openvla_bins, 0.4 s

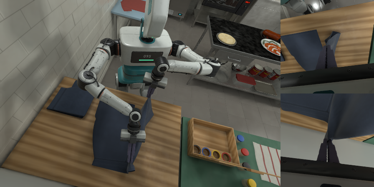R -56 363 740, -12 98 18, 99 10 11, 4. L 56 11 866, -19 60 78, 96 28 2, 2. Base. Camera 1805, 15 -54 -83

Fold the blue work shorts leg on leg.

109 121 126 130 127 127 3 95 117 126 126 125 128 0 128 128 128
